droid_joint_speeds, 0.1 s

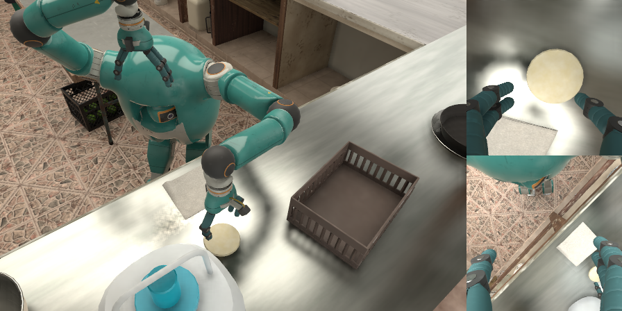R joints 161 36 -69 83 136 -108 5, 298 59 296, 0 0 -100, 0 100 0, 126, tips 0 -75 146, 12 74 147, -12 74 147. L joints 110 74 -65 80 -83 104 1, 573 322 57, -2 1 -100, 85 -52 -2, 82, tips 0 50 146, 12 -49 147, -12 -49 147. Torso joints 385. Camera 1063 426 816, -69 -11 -71, -15 99 0

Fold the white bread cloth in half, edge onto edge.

[0.00, 0.00, 0.00, 0.00, 0.00, 0.00, 0.01, 0.00, 0.000, 0.000, 0.000, 0.000, 0.000, 0.000, 0.000, 0.000, 0.000, -0.02, 0.21, 0.07, 0.47, 0.12, -0.05, 0.82, 0.46, 0.000, 0.000, 0.000, 0.000, 0.038, 0.000, 0.000, 0.036, 0.000, 0.000]
